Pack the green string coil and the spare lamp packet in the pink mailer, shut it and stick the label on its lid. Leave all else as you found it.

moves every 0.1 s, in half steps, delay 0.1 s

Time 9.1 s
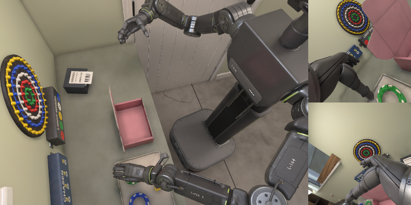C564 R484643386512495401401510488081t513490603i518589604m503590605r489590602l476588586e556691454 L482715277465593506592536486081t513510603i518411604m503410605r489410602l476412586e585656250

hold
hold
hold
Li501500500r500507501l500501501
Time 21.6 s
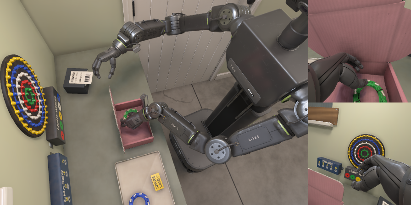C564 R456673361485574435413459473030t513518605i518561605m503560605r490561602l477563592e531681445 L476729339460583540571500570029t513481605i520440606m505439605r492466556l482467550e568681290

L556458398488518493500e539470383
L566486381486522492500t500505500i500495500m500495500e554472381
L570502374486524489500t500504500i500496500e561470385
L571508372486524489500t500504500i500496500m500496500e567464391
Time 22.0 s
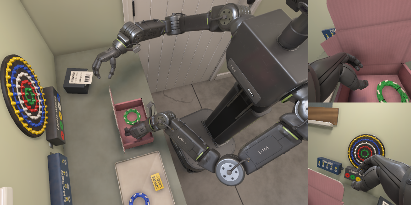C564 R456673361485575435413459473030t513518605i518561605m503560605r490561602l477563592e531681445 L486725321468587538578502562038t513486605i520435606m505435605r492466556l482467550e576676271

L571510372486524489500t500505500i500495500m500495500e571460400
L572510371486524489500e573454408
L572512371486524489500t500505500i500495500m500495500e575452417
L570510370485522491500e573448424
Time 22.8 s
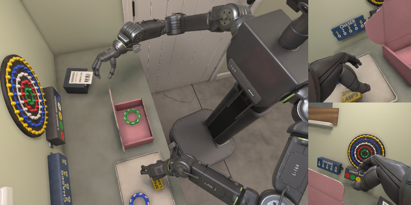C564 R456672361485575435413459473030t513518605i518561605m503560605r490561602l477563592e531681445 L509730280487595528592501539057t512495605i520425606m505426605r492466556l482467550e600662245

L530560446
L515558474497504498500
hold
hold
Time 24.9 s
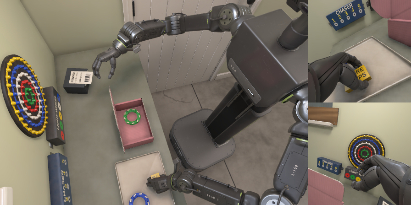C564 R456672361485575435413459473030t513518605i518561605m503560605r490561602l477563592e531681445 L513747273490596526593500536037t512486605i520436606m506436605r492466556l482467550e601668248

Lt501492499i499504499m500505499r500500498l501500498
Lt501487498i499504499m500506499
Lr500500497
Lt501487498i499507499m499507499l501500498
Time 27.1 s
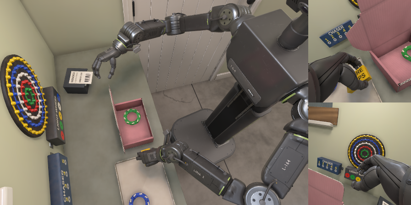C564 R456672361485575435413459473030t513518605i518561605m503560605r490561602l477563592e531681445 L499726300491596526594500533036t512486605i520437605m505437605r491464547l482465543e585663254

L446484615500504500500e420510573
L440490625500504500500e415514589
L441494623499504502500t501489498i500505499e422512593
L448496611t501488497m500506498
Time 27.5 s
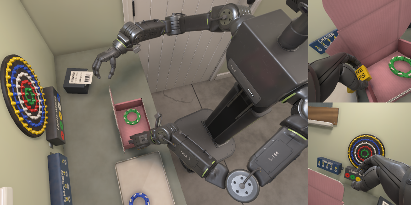C564 R456673361485575435413459473030t513518605i518561605m503560605r490561602l477563592e531681445 L489724319492596526595499531036t512486605i520437605m505437605r491464547l482465543e571665266

L462496584501502503500t501487497i499506499
L480498549t501487498i499506499
hold
Lt501491499i500504500m500504499
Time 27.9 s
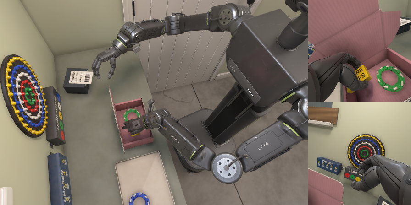C564 R456673361485575435413459473030t513518605i518561605m503560605r490561602l477563592e531681445 L483724330492596526595500530035t512485604i520437605m505437605r491464547l482465543e565666275

hold
hold
R507508492498500508500 L502516501t500491499m500505499
R510518483495500516500 L502536501
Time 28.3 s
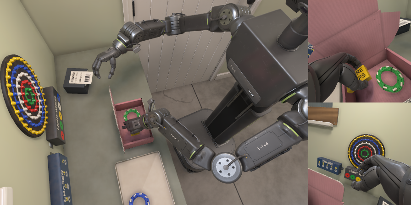C564 R456673361484574435413458473030t513518605i518561605m503560605r490561602l477563592e531681445 L483724330491596526595500530036t512485604i520437606m505437605r491464547l482465543e565667275

R517532468493500528500 L503566499
R520544458490500536500 L503588499e504538533
R522548455489500538500 L504596498
R522550455489500538500 L504590498t501489499i499505499
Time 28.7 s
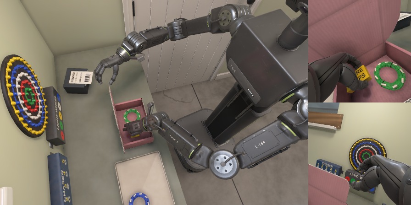C564 R458679355472567431422443476030t513518605i518561605m503560605r490561602l477563592e537689441 L483737330491596527595500530036t512486605i520437606m505437605r491464547l482465543e566672280

R519548456490500536500 L504568498t501488498m500506499
R518546457491500532500 L503546499t501491499i499504499m500505499
R517538464491500527500 L503524499t500497500i500501500m500502500
R514530469492500521500 Lt500501500i500499500m500499500
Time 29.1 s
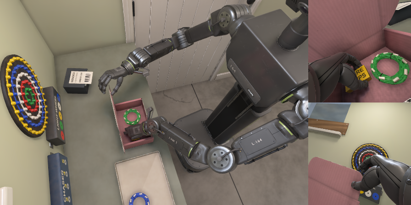C564 R460686348461557428434428479030t513518605i518561605m503560605r490561602l477563592e544697435 L483747330491596527595500530036t512486605i520437606m505437605r491464547l482465543e567677284

R509520480 Lt500501500m500498500
R507510488499500506500 Lt500502500i500498500m500498500
Lt500502500i500497500m500497500
Lt500506500i500493500m500493500r500501501l500500501
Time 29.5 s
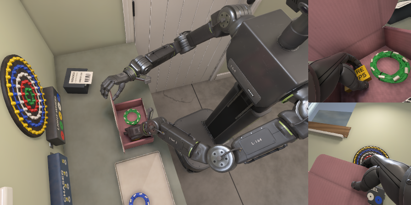C564 R461689345458553427438424481030t513518605i518561605m503560605r490561602l477563592e546699433 L483747330491596526595501530040t512488605i520435606m505436605r491464547l482465543e567677284

Lt500506500i500493500m500490500r500501504
Lt501504500m500490500r500501503l500502504
Lm499492500r501502503l500501503
R503498499499500506500 L503500499r500501504l501501505
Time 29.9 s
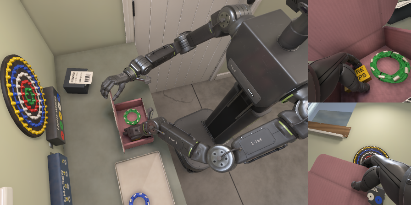C564 R461689345458553427438424481030t513518605i518561605m503560605r490561602l477563592e546699433 L483747330491596526595501530053t512493605i520428606m505426605r491465551l481466546e567677284

R503498499496500514500 L503504499r500501504
R503500499494500522500 L503508499m500499501l501501503
R503500499493500524500 L503510499m500500501r500500502l500500501
R503502499493500524500 L503512499l500500501
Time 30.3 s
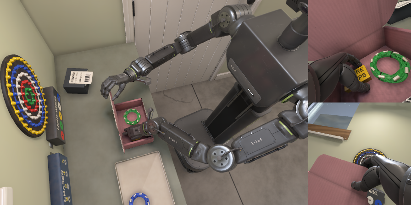C564 R461688345453547425446418483030t513518605i518561605m503560605r490561602l477563592e547699433 L483747330491596526595501530054t513493605i520428606m505425605r491467555l482467549e567677285

R501502498493500524500 Lm500501501l500500501
R501502498493500528500i500499500 L503512499
R501504498490500536500 L504514500t500496500i500502500m500502501
R501506498486500543500t499502499 Lt500489499i500505499m499506500r500500498l500500498
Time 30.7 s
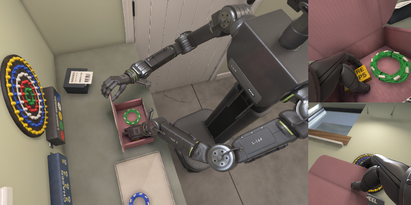C564 R461688346446535423459410487032t514517605i518562605m503560605r490561602l477563592e547699433 L483747330490596526595502530054t513494605i520428606m506426604r492466555l482467550e567677285

R503508499486500547500 Lt501482498i499508499m499509500l501500498
R507510500486500547500i500497500 Lr500500497
R511510502486500547500i500498500r500498500l500498500 Lt500492499i500502500l501500498
R512512503486500547500t499508499i500495500m500498500r500495500l500495500 Lt499497500i500504500m499510501r500500498
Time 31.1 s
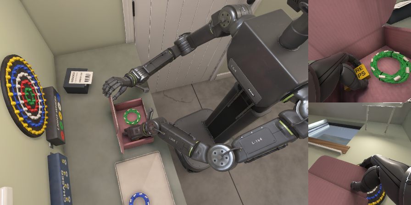C564 R461689346440514421484401495034t514516604i517565606m503560605r490561602l477563592e546700430 L483747330490596526595502530040t514483604i519433605m506427604r492466553l483467548e567677285

R511512502485500549500t499515497i500490498m500497499 Lt499500500i500503500m499508501r500500498l500500498
R509512501487500546500t500522494i500486497m500495498 Lt499501500r500500498l500500498
R507512500489498538500t500521495m500496499 Lt499502500i500502500m499507501r500499498l500499499
R509516501493498528500t499515496i500489498m500498499r500501500l500501500 L506512501t499502500m499506501r500499500
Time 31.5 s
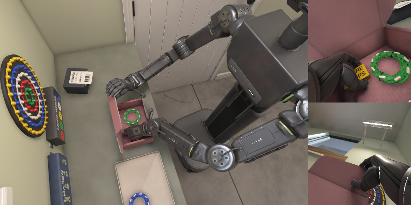C564 R463690346439493421508400502021t516525603i517563605m503556604r490556602l477558592e543700424 L483747330490596526595502530041t514484604i520434605m506428604r492466550l482467546e567677285

R512522503t497503500i500494500m500503501r500503500l500503500 Lt499502500i500501500r500499501l500500501
R517532503497500505500t496489502i500501501m500509502r500508500l500508500 Lt499502500m499505501r500500502l500500502
R523540504501500494500t497484503i500502501m500510502r500509500l500509500 Lr500500502
R526544506504500486500t499485502 Lt499502500r500500502l500500502
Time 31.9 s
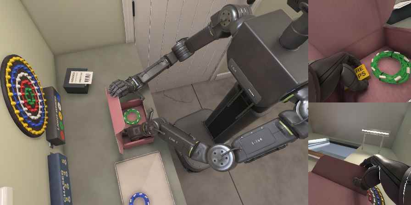C564 R466694347440488421514401505033t513521604i518570606m503563605r490563602l477565592e544701423 L483747330490596526595502530042t513485604i520434605m506427604r492466552l482466547e567677285

R531540507507500481500m500503500
R533538508508500475500i500493500r500501500 Lr500500501
R534536509510500471500i500492500 Lt499506500i500495500m499501501r500500501
R536532510510500467500i500491500
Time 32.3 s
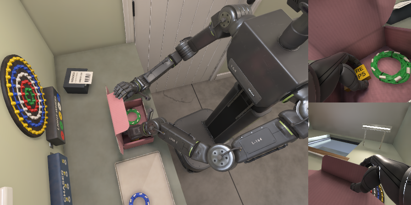C564 R471700348439499421501400501043t513513605i518569606m503567606r490566602l477568592e550703427 L483747330490596526595502530043t513486604i520433605m506427604r492466554l482466548e567677285

R536528510512500463500i500492499
R533522510513500459500 Ll501501501
R528518507513500454500i500494499
R522516506514500453500m500497499r500497499 L504512500500500496500
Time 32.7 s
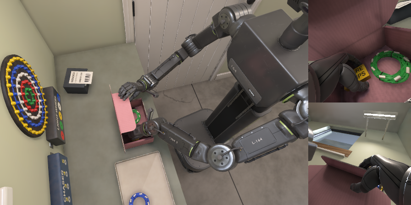C564 R476704350441517421480402494040t513513605i518564605m503568606r490569602l477569592e558703435 L483747330490596526595502530049t513489604i520429605m506427604r492466554l482467549e567677285

R517516503515500451500l500499500
R512516503515500451500i499500500m500496499r500495499
R509518501515500451500i500503501r500493500
R504520500513500450500i500504501r500490500
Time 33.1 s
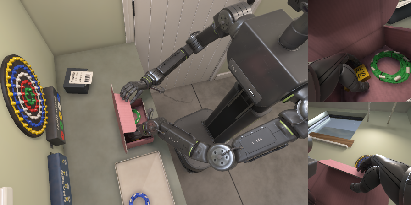C564 R479707351448538424456411486038t513513605i517562605m503565605r490572602l477568592e563703439 L483747330490596526595502530049t513490604i520429605m506426604r492466554l483467549e567677285

R503520499513500450500i500503500m500499500r499489500
R503498499513500450500m500501501r499489499
R509462501515500451500m500502501
R509430501515500451500
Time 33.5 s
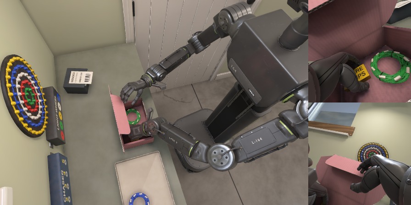C564 R479708351461557428433428480040t513513605i517565605m503565605r490562601l477568592e566704438 L483747330490596526595502530050t513490604i520429605m506427604r492466554l483467549e567677285

R503410502514500453500m500501500 L506512501
R495418513512500460500r500501501 L506504501
R486442536r500503501 L506490501
R476468560503502483500t500506500i500495500m500495500r500499501l500495500 L506464501t500492500i500507500m499508501
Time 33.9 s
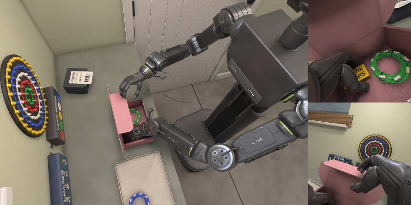C564 R479696353476569432419447475040t513513605i517565605m503566605r489561602l477568592e561703436 L483747330491596526595501530051t513491604i520429605m506426604r492466554l483467549e567677285

R462486580499504483500r500500501 L508432502t501483498i500511499m499513499r500500499l500499499e494464466
R452496581494506475500m500495500 L514400496503500499500t502475496i499515499m500515498r500500498l500500498e496452449
R443504569490508466500t500504499m500499499r500499500l500498500 L522384483504500500500t502478495i499512498m500512498e505446433
R439510552489510459500t500510498i500496499m500497499r500498499 L533388457508498502500t499505502i500501501m500500502r500500502l500500502e524450416
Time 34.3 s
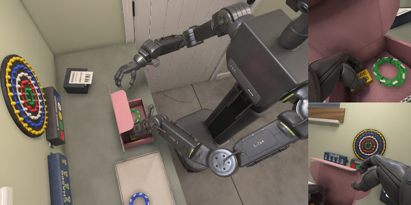C564 R472695365483570431412458478029t513519605i517560605m503561605r489561603l477563592e556697445 L485734329491596527595500530014t514469601i519443604m505442603r492466553l482467548e567671277

R436514541489510456500t500501500i500499500m500499500r500499499 L543406423511496504500t499508503i501499501m500498502l500500502e547456400
R435518538488512453500t500503499i500498500m500498500 L549424394515494506500t498513504i501496502r500500502
R435518538488512453500t500495501i500501501m500500501 L552434377519494507500r500500501
R439516536489512456500 L544438375524492510500i500499500
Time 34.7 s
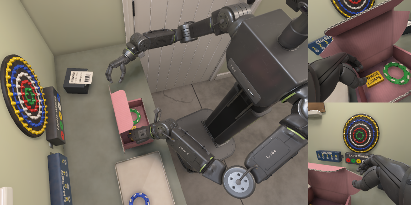C564 R461698372497568427403481486024t513522604i517559605m503559605r489560602l477562592e547693445 L491720315487593533594501533026t513479605i520441606m505440605r492466555l482467550e577665261

R447514531490510462500 L528438375531490511500t500502500
R460510525492508470500 L504442386536488514500e574472437
R477506515 L480444404539486516500e548474459
L461450424541484517500e524482479
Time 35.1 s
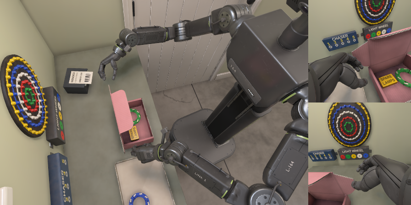C564 R454700376507564424400499491028t513519605i517559606m503559606r489560602l477562592e540690443 L493710297478585549592501539028t512481605i520441605m505440605r492466555l482467550e590660249

L448454439543484518500e504490493
L445460451539486516500e492494502
L451466462533488515500e487496506
L465476472523490512500e487496506
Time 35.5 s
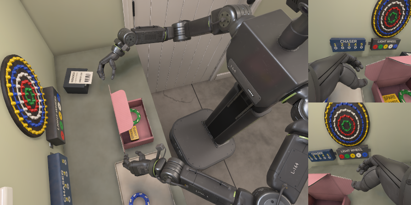C564 R453700376507564424400500491028t513519605i517559606m503559606r489560602l477562592e540690443 L484703289467569564589500546028t512481605i520441605m505440605r492466555l482467550e590659248

L481486484
L495494492507496504500
L501496498
hold
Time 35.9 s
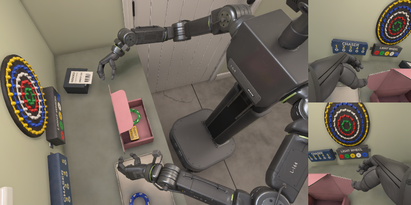C564 R453700376507564424400500491028t513519605i517559606m503559606r489560602l477562592e540690443 L481701287463564567587500549028t512481605i520441605m505440605r492466555l482467550e589658249

hold
hold
hold
L503500502
L503502502
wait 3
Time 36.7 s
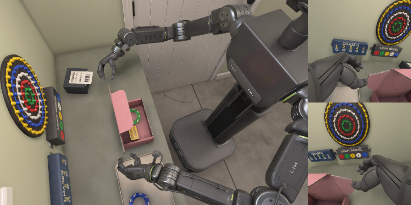C564 R453700376507564424400500491028t513519605i517559606m503559606r489560602l477562592e540690443 L481702287462564567587500549028t512481605i520441605m505440605r492466555l482467550e589659249

R501510487 L499506509
R502520473t500503500i500496500m500496500r500498500l500498500 L494514518t500497500i500503500m500503500
R505532461t500504499i500497499m500498499r500496500l500495500 L490524529i500501500m500501500
R509538457t500510498i500495499m500497499l500496500 L487532539t501491498i500504499m500503499r500500499l500500499
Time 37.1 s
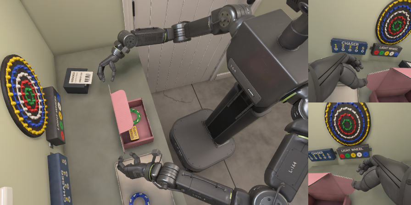C564 R453702373507564424400500491024t513521604i517557605m503557606r489558602l477560592e540691441 L480704289462564567587500549025t513479605i520442605m505442605r492466555l482467550e588661250

R512538456t500501500i500499500 L487536541t500499500i500501500m500501500r499500500l500500501
R513534461t500505499i500497500m500498500 L490534541t500494498i500503499m500503499r500500499l500500499
R511522474t500497501i500501500m500499500 L495522527t500502501i500500501m500501501r500500501l500500501
Rt500503500i500498500 Lt500498500i500501500m500501500
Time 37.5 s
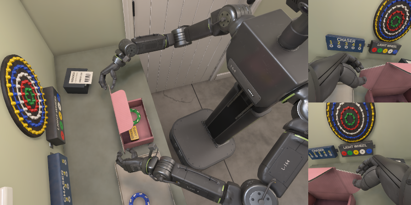C564 R455708367507564424400500491017t513526604i517554605m504555605r489556602l477558592e541694437 L478709295463564567587500549018t513474603i520445605m505444605r492466555l482467550e585666255

R504502493t500497501i500501500 Lt501492498i499504499m500504499r500500498l500500499
Rt500501500i500499500m500498500r500498500l500497500 Lt500499500i500501500m500501500r499500500l501500500
R503498499t500503500i500496500m500496500r500496500l500495500 L502498501t500496499i500503499m500503499r500500499l500500499
Rl500495500 Lt499501502i501502501m500503501r500500501l500500501
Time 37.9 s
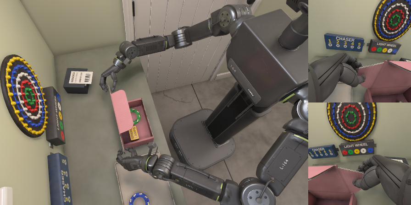C564 R455709366507564424400500491016t513525604i517554605m504554605r489554602l477556592e541695436 L478710296462564567587500549013t513472603i520446605m505446605r491466555l482467550e585667255

Ri500496500m500496500r500496500l500495500 Li500503500
Rt500503500i500496500m500496500r500496500l500495500 Lt500499501i500503501m500503501
Rt500503500i500496500m500496500r500496500l500495500 Lt500496500i500504500m500505500
Ri500496500m500496500r500496500l500495500 Lt500495500i500504500m500505500
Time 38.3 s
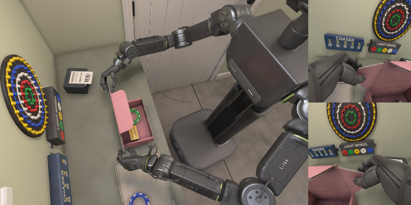C564 R455709366507564424400500491007t513529604i517548605m504549605r489549602l477550592e541695436 L478710296462564567587500549008t513470605i520450605m505450605r492466555l482467550e585667255

Rt499503500i500495500m500496500r500496500l500495500 Lt500495500i500505500m500505500
Ri500495500m500496500r500496500l500495500 Lt500495500i500505500m500505500
Rt500499500m500496500r500501500l500497500 Lt500498500i500505500m500500499
Rt500504499i500499499m500500499r500499500l500497500 Lt500495498i499502499m500503498
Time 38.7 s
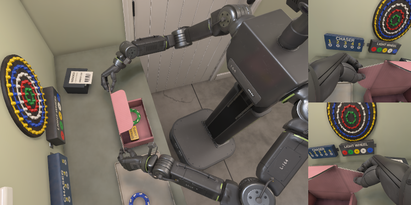C564 R455709366507564424400500491002t513530605i517543605m503545605r489547602l477544592e541695436 L478710296462564567587500549001t513467605i520455606m505453606r492466555l482467550e585666255

Rt501511496i500496498m500499499r500498499 Lt501488495i499504498m500506497r500500498l501500498
Rt502518493i500494496m500498498 Lt502482492i498506496m500509496
Ri499493496m500496498r501497499 Lt502482492i498508496r500500497
R503498499500502500500i499492497m500495498l500499500 L503500502500498500500t502483493m499509496l501500498
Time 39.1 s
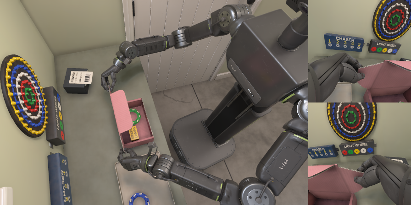C564 R455709366507564424400500491000t513533604i518543604m503545605r489547602l477542592e541695436 L478710296462564567587500549000t513465604i520455605m506454605r492466553l482467548e585667255

R507498500500512500500 L509500505500488500500m498510495r500500498
R512498500500522500500 L512500507500478500500r500500498l500500498
R519500500500532500500 L517500510500466500500r500500498l500500498
R523500497500540500500 L521500512500458500500
